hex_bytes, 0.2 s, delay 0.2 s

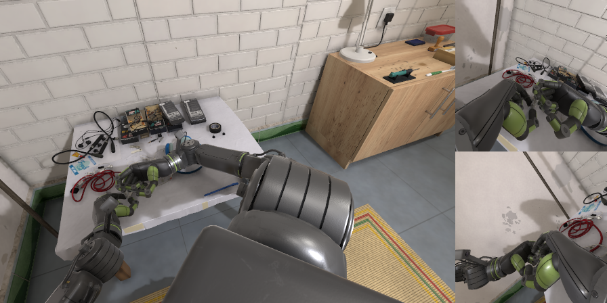R -258 497 339, -21 9 -97, -98 -9 20, 16, tips 17 25 106, 18 68 108, 6 43 74, -10 40 66, -21 39 60. L -276 537 359, 31 55 78, 92 4 -39, 2, tips 18 -34 107, 19 -56 108, 6 -45 63, -10 -43 56, -22 -42 51. Camera 584, 0 70 71, 100 0 0

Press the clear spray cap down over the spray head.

7E37F980A800800800D428008008007EF80A7F7800800800800800800800800800800800800800800800FFF800800800800800800800800800800800800800800800
